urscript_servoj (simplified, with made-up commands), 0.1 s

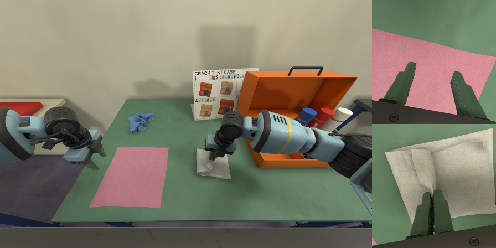R joints 90 37 -86 107 77 -79 76, 445 -116 57, 2 16 -99, -10 -98 -16, 4. L joints 112 70 -105 119 -94 80 -41, 400 344 104, 0 0 -100, 100 -1 0, 49. Torso joints 475. Base. Head 0 44. Camera 148 0 549, 72 0 -70, 0 -100 0
right: servoj([1.5622, 0.6466, -1.4966, 1.8738, 1.3368, -1.3749, 1.3214])
right: rq_move(247)
left: servoj([1.9489, 1.2140, -1.8331, 2.0759, -1.6425, 1.3944, -0.7114])
left: rq_move(140)
set_torso([0.475])
set_base([0.000, 0.000, 0.0000])
set_head([0.0014, 0.7687])

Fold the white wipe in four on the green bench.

right: servoj([1.5468, 0.6775, -1.5008, 1.8812, 1.3248, -1.3637, 1.3060])
right: rq_move(253)
set_head([0.0014, 0.7702])
